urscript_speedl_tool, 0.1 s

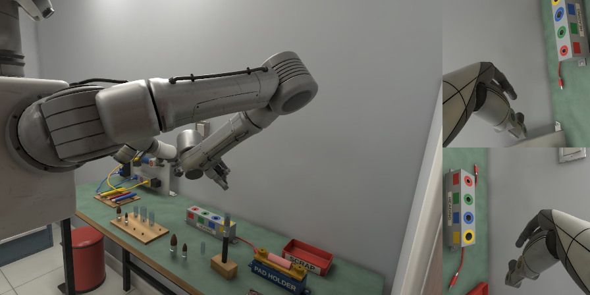R 40 328 858, 66 75 2, -3 -1 100, 14, tips 16 29 122, 18 72 124, 7 47 80, -11 43 71. L -205 327 1052, -13 67 73, -99 0 -17, 15, tips 16 -29 122, 18 -73 123, 7 -47 80, -11 -44 71. Base. Camera 567, 1 22 98, 100 -6 0

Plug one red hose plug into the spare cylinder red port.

speedl(in_tool([-0.010, -0.012, 0.068, 0.41, 0.05, 0.57]), a=5) # right
rq_move(219) # right
set_thumb([0.000, 0.000, 0.000]) # right
set_index([0.000, 0.000, 0.000]) # right
set_middle([0.000, 0.000, 0.000]) # right
set_ring([0.000, 0.000, 0.000]) # right
speedl(in_tool([0.011, -0.048, 0.055, -0.08, 0.04, -0.10]), a=5) # left
rq_move(218) # left
set_thumb([0.000, 0.000, 0.000]) # left
set_index([0.000, 0.000, 0.000]) # left
set_middle([0.000, 0.000, 0.000]) # left
set_ring([0.000, 0.000, 0.000]) # left
set_base([0.000, 0.000, 0.00])
